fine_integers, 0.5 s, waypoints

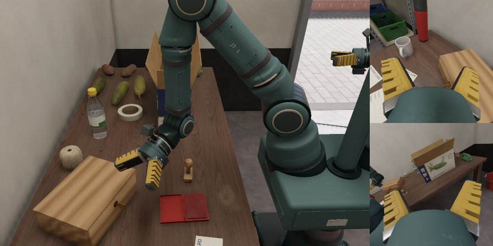R 414 -103 346, 37 92 -16, 90 -40 -19, 87. L -39 575 210, -68 62 -39, 70 70 -11, 87. Camera -606 463 754, 83 -3 -55, -3 -100 1
41386,-10257,34588,-16843,-9103,-12537,8701,-3903,57481,21013,-8327,-18150,-3979,8696

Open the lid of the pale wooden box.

41383,-10241,34592,-16841,-9102,-12540,8699,-6255,56840,17529,-9197,-15430,-4497,8702
